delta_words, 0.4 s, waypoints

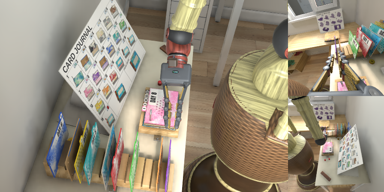R 128 945 685, -7 49 -87, -98 15 16, 13. Camera 1876, 3 77 64, 100 -5 0

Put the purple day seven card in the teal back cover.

R left 4 down 30 near 49 tipaway 1 ccw 2 tipleft 4
